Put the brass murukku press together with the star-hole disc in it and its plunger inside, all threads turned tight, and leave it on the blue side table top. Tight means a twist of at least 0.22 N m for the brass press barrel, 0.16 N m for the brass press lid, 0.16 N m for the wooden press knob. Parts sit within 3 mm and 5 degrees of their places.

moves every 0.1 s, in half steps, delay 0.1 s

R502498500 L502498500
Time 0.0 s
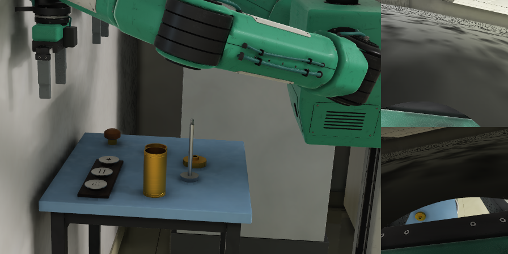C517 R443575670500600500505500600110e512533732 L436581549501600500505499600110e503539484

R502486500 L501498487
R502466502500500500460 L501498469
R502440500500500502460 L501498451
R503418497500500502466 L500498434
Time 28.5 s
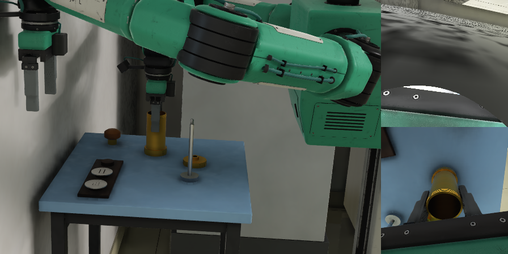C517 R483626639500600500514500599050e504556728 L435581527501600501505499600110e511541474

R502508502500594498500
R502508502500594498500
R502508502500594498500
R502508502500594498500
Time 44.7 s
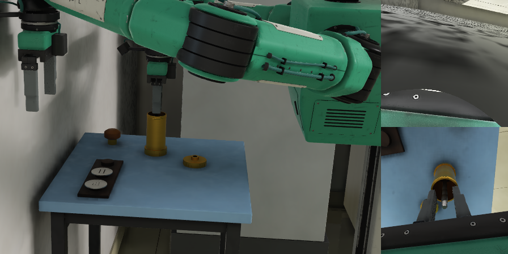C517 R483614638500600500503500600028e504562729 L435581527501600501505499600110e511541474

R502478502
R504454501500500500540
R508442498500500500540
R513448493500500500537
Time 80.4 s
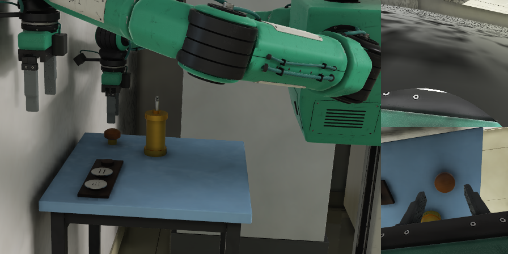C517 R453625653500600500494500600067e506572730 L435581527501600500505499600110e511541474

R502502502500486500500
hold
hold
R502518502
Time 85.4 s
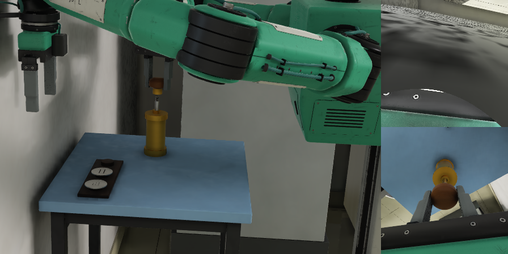C517 R483599638500600500411499546042e503560727 L435581527501600501505499600110e511541474

R502510502e500504500
R502510502e500504502
R502510502e500504502
R502508502e500504500
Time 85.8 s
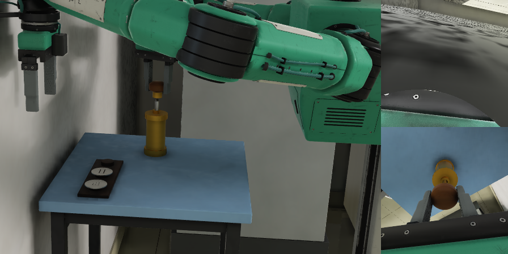C517 R483602638500600500411500546042e503561727 L435581527501600501505499600110e511541474

hold
R502500500
hold
hold
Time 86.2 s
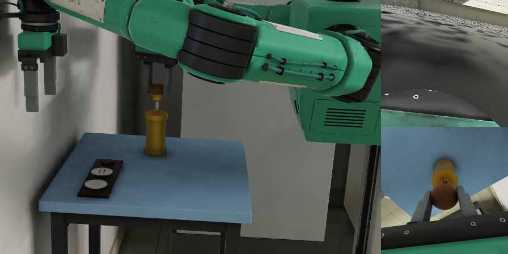C517 R483603638500600500411499546042e503561727 L435581527501600501505499600110e511541474

R502500502498510500500
R502502502498544500500
R504504501500576500500
R504504499500590500500
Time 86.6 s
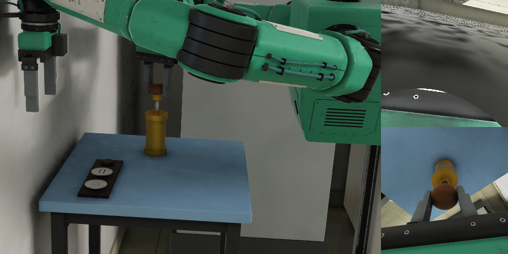C517 R483603638500600500419500559042e503561727 L435581527501600501505499600110e511541474

R502504500500592500500
R502506500498592498500
R502506502498594500500
R504504501500594500500
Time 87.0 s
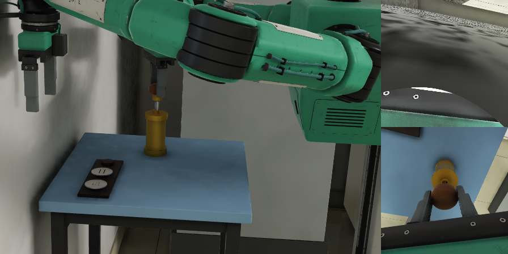C517 R483603638500600500475500597042e503561727 L435581527501600501505499600110e511541474

R502504500500592498500
R502504500500592500500
R504506499498594500500
R502506502498594500500
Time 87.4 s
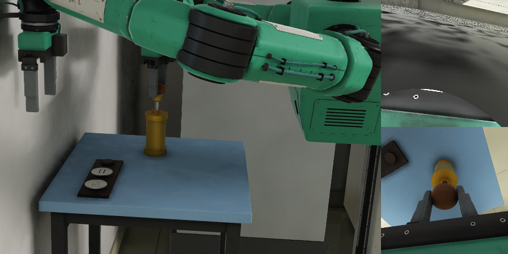C517 R483603638500600501543500590042e503561727 L435581527501600501505499600110e511541474

R502504502498592500500
R502504500500592498500
R502506500500594498500
R502506500500594500500
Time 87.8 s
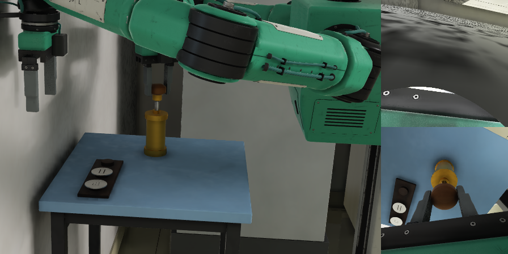C517 R483603638500600500591500541042e503561727 L435581527501600501505499600110e511541474

R502504502498594500500
R502506502498594500500
R502506502500592500500
R502506500500592500500
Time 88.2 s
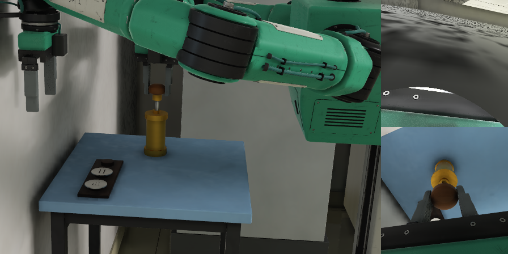C517 R483603638500600500596500471042e503560727 L435581527501600501505499600110e511541474

R502504502500594500500
R502506502498594500500
R502506502498594500500
R502506502500592498500
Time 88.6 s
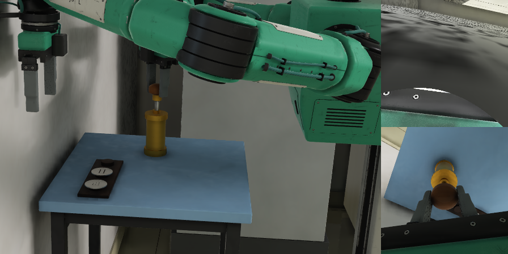C517 R483603638499600500554501416042e503560727 L435581527501600501505499600110e511541474

R502504502500592498500
R502504502500594500500
R502506502500594500500
R502506502498592500500
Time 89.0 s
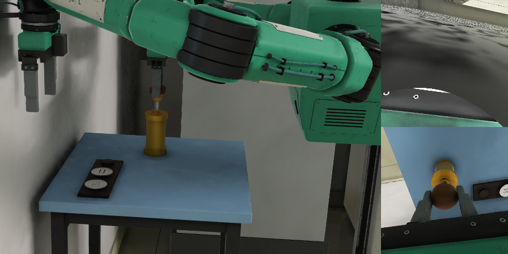C517 R483603638500600500486500401042e503560727 L435581527501600501505499600110e511541474

R502504502498592500500
R502504502500594500500
R502506502500594500500
R502506502498594500500
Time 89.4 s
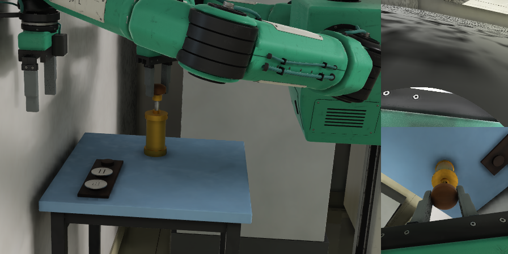C517 R483603638500600500425500433042e503559728 L435581527501600501505499600110e511541474

R502504502498588500500
R502504502500558500500
hold
hold
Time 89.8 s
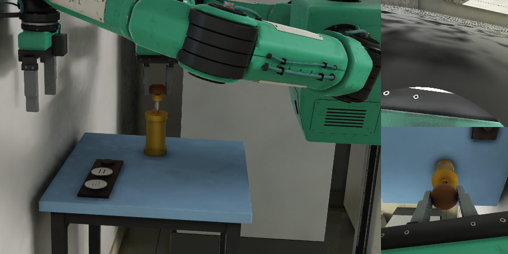C517 R483603638500600500401500487042e503559728 L435581527501600501505499600110e511541474

hold
R502500500500500500511
R502500500498492500500
R504498499498452500500
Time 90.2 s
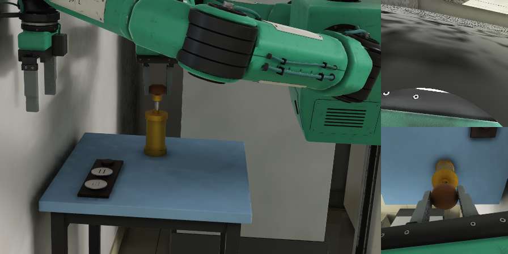C517 R483603638500600500401500487053e503559728 L435581527501600501505499600110e511541474

R504494501500408500500
R502494502500390500500
R500496502500386500500
R502498502500384500500
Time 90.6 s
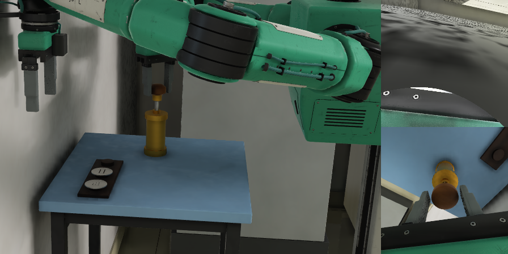C517 R483602638500600500431500428053e503560727 L435581527501600501505499600110e511541474

R502500500498384500500
R502500500498386502500e500504500
R502498502498386502500
R502498502500386502500
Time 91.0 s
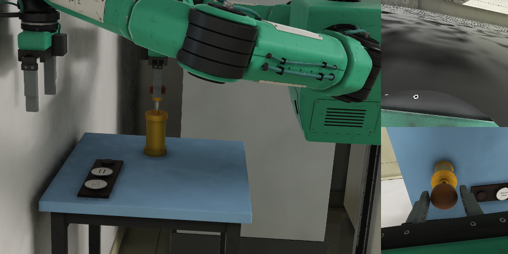C517 R483602638500600500512500401053e503562727 L435581527501600501505499600110e511541474

R502498502500386500500
R502498502500384500500
R502500502498384500500
R502500502498386500500
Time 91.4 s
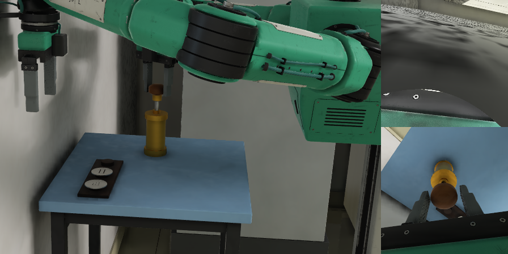C517 R483602638500600500585500447053e503563727 L435581527501600501505499600110e511541474

R502498502500386502500e500498500
R502498500500386502500 Le495500505
R502500500500386500500
R500500502500384500500
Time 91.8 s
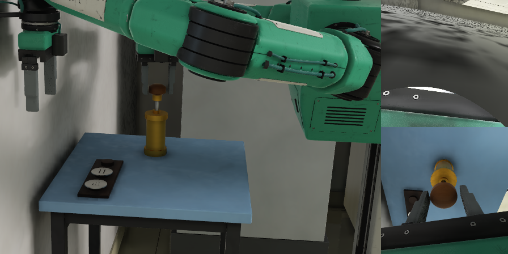C517 R483603638500600500595500531053e503564727 L435582527501600500505500600110e511540474

R500496502498384500500e500502498
R504498501500386500500
R502498502500386502500
R502498502498384500500
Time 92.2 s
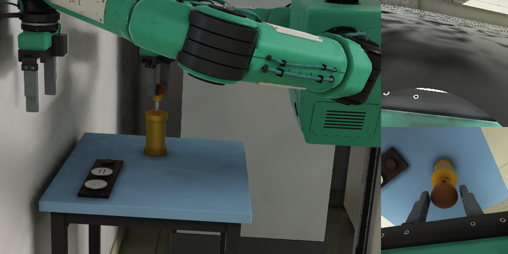C517 R483602638500600500536500593053e502565727 L435581527501600501505499600110e511542474

R502500502500386500500e500504500
R502500502500386502500
R502500500500384502500
R502500502500386500500
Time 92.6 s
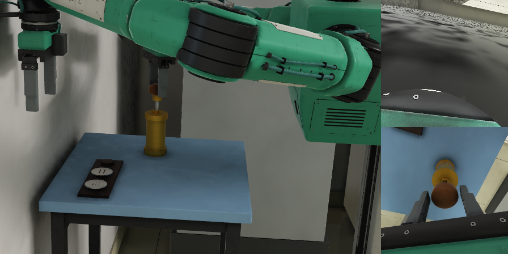C517 R483602638500600500451500587053e503566727 L435581527501600500505499600110e511541474

R502498502500394500500
R502498502500434500500
R502498502500478500500
hold
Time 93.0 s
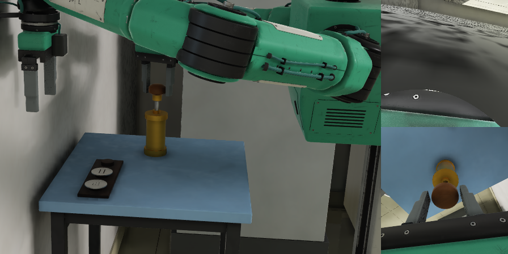C517 R483602638501600500409501542053e502568726 L435581527501600501505499600110e511541474

hold
R502498500500500502460
R502498500500500502460
R502498502500500500460
R502500502500500500490
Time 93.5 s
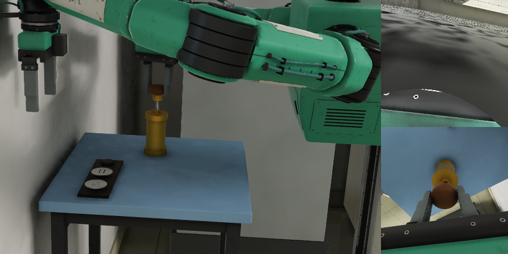C517 R483602638500600500409500542042e502567726 L435581527501600501505499600110e511541474

R502504502500500500490
R502506502500500500490
hold
hold
R502506502500522500500
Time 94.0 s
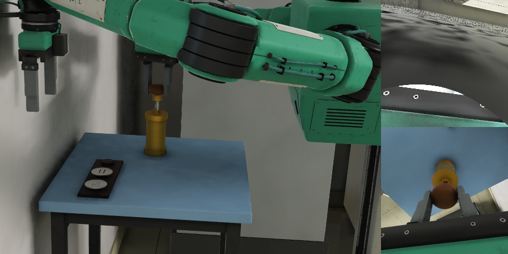C517 R483602638500600500409500542042e502568726 L435581527501600501505499600110e511541474

R502506502500558500500
R502506502500584500500
R502506502500594500500
R502506502500594500500
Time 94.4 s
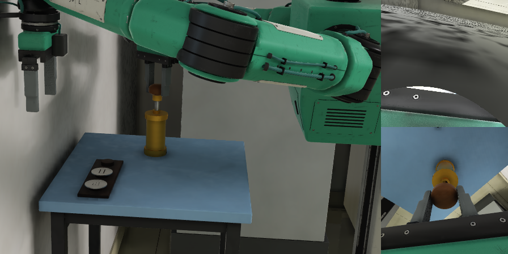C517 R483602638500600500431500573042e502568726 L435581527501600501505499600110e511541474

R502506502500594498500
R502506502500594498500
R504506501500594498500
R504506501500594498500
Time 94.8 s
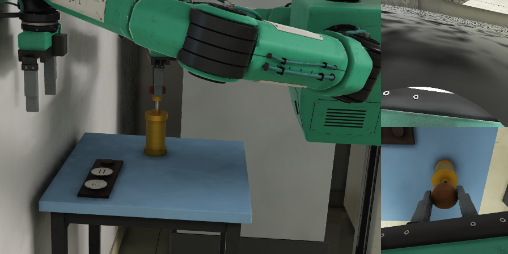C517 R483603638500600500496500600042e502568726 L435581527501600501505499600110e511541474

R502506502500594498500
R502506502500594498500
R504506501500594498500
R504506501500594498500
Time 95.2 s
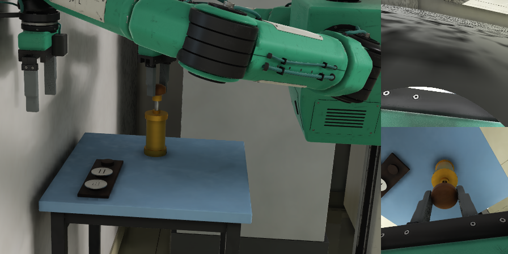C517 R483603638500600500562501579042e503568726 L435581527501600501505499600110e511541474

R502506502500594498500
R504506501500594498500
R504506501500594498500
R504506501500594498500
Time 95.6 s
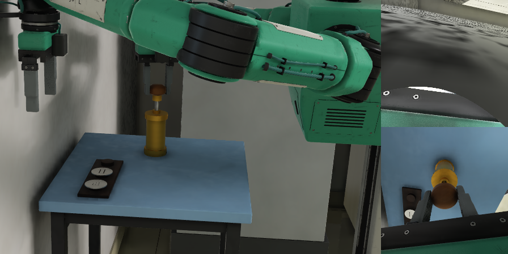C517 R483603638499600500598501519042e503568726 L435581527501600501505499600110e511541474

R504506501499594496500
R504506501499594496500
R504506501499594496500
R504506501500594498500
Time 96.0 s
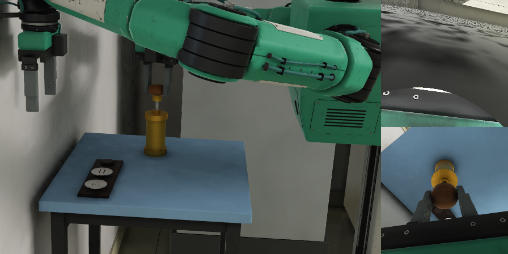C517 R483603638499600500587501450042e502567726 L435581527501600501505499600110e511541474

R504506501500594498500
R504506499497594497500
R504506499497594497500
R504506499498594498500
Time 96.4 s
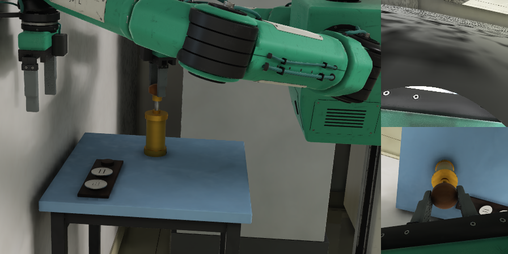C517 R483603638499600500533501406042e502567726 L435581527501600501505499600110e511541474

R504506499498594498500
R504506499498594498500
R504504499498594498500
R504506499498592498500
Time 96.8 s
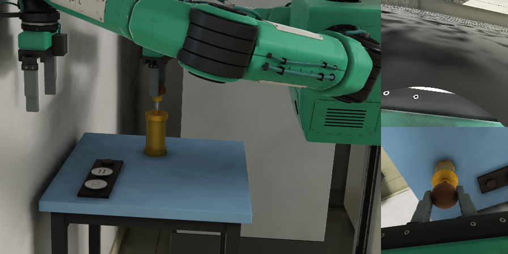C517 R483603638499600501463501407042e502567726 L435581527501600501505499600110e511541474

R504506499498592498500
R504506499498594500500
R504506499498594500500
R502506500498580500500
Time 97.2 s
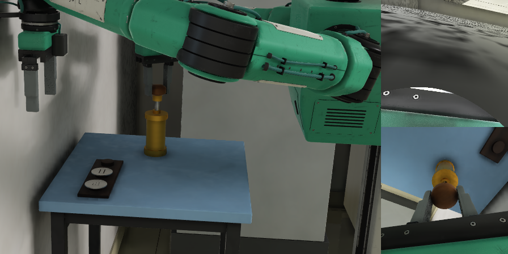C517 R483603638500600501412500453042e502567726 L435581527501600501505499600110e511541474

R502506500498544500500
hold
hold
R502498502498500500511e503494503
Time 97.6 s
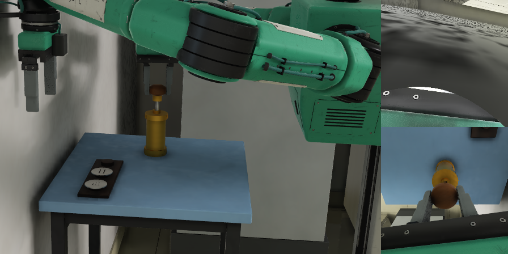C517 R483603638500600500401500488042e502567726 L435581527501600501505499600110e511541474

R502498500498492500500e504478509
R502498500498452500500e501476506
R502498502498408502500
R502496502498388502500
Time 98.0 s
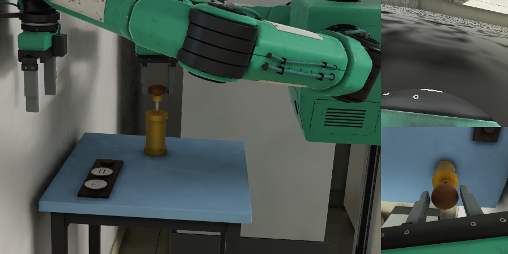C517 R483603638500600500404500472053e503563727 L435582527501600501505499600110e511541474

R502496502498386502500
R502498502500386500500
R502500502500384502500e500502498
R502500500500384502500
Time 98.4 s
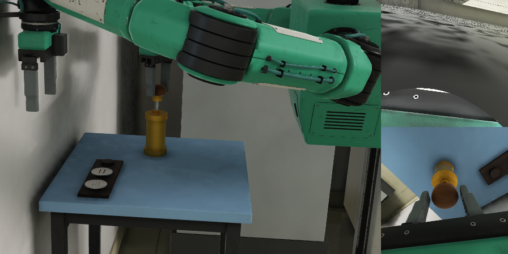C517 R483602638500600499459499409053e503565727 L435581527501600501505499600110e511542474

R502500502500386502500
R502500502500386500500
R502498502498386500500
R502498502498384502500
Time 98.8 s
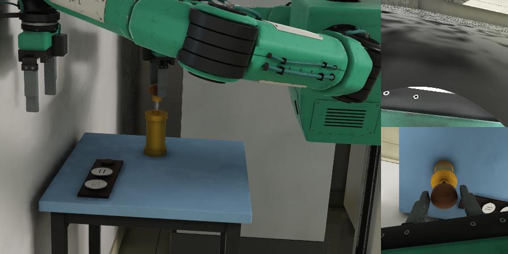C517 R483603638500600500544500410053e503565727 L435581527501600500505499600110e511541474

R502498502500384502500
R502498500500386502500
R502500500500386500500
R502500502500384500500e500494502
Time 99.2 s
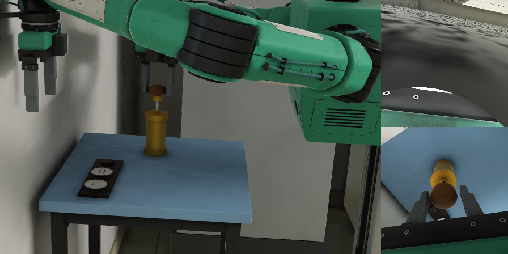C517 R483602638500600499597500477053e502567727 L435581527501600501505499600110e511541474

R500498502498384502500e503472505
R502498502498386502500e503472503
R502498502500386500500
R502498502500386500500
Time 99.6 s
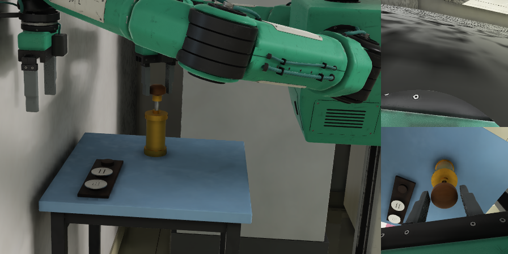C517 R483603638500600499579501561053e503563727 L435581527501600501505499600110e511541474

R502500502500386500500
R502498502500384502500
R502498500498384502500
R502498502500386502500
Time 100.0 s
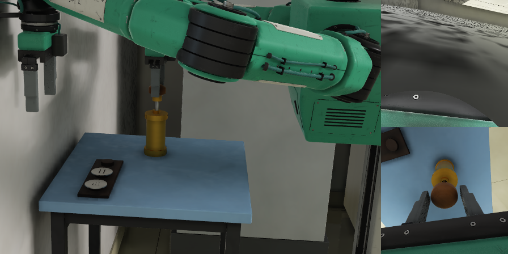C517 R483602638500600499503501600053e503565727 L435581527501600501505499600110e511541474

R502500502500386502500
R502500502500384500500e500498500
R502498502500392500500
R502498502500434502500
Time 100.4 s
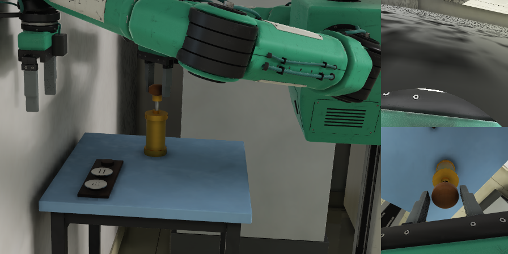C517 R483603638500600499425501566053e503565727 L435581527501600501505499600110e511540474

hold
hold
hold
R500498502500500500460
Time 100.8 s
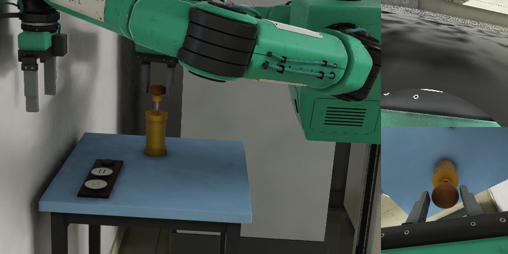C517 R483603638500600500409500541053e503565727 L435581527501600501505499600110e511540474

R500498500500500500460
R502498500500500500460
R502498502500500500490
R502502502498500500490
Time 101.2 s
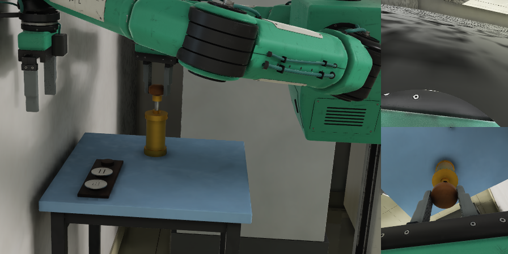C517 R483603638500600500409500541042e503565727 L435581527501600501505499600110e511540474

R504504501498500500490
R504506501500500500500
hold
hold
hold
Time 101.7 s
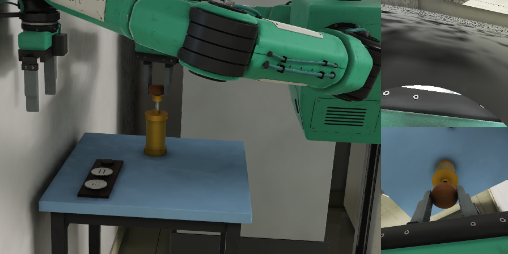C517 R483603638500600499409500541042e503565727 L435581527501600501505499600110e511540474

R502506500500522500500
R502506500500560498500
R502506502500584498500
R504506501500592498500
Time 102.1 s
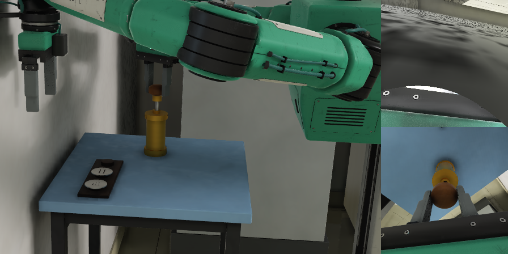C517 R483603638500600499425500566042e503565727 L435581527501600501505499600110e511540474

R504506501500594498500
R502506502500594498500
R502506502500594498500
R504506499500594498500
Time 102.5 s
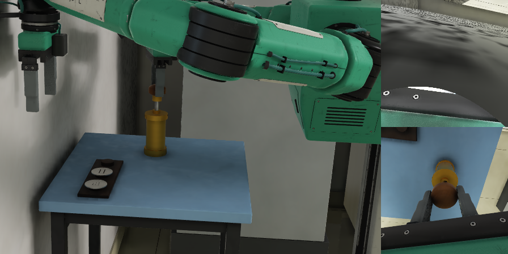C517 R483603638499600499486501599042e503565727 L435581527501600501505499600110e511540474

R504506499500594498500
R502506502500594498500
R502506502498594498500
R502506502498594498500
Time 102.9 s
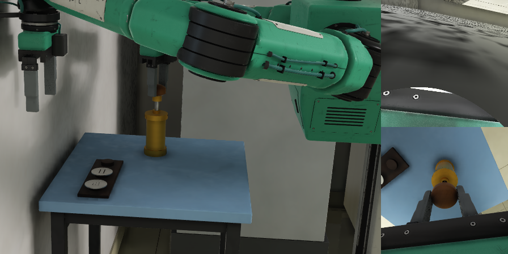C517 R483603638499600500554501584042e503565727 L435581527501600501505499600110e511540474

R502506502500594498500
R502506502500594498500
R504506501500594498500
R504506501500594498500
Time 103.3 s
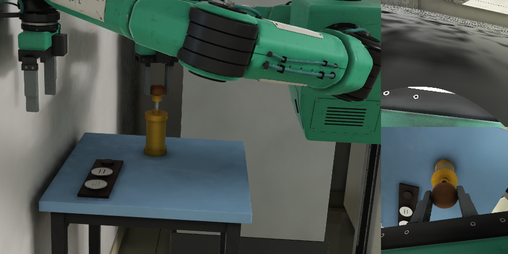C517 R483603638499600499596501528042e503565727 L435581527501600501505499600110e511540474

R504506501500596498500
R504506501500594498500
R504506501499594496500
R504506501499594496500
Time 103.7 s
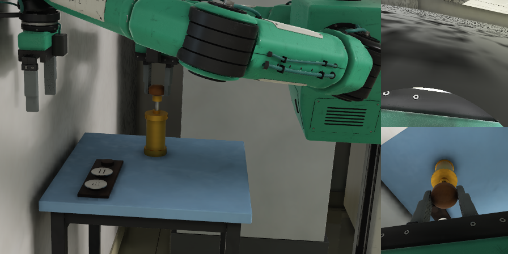C517 R483603638499600500591501459042e503565727 L435581527501600501505499600110e511540474

R504506501499594496500
R504506501497594497500
R504506501497594497500
R504506499497594497500
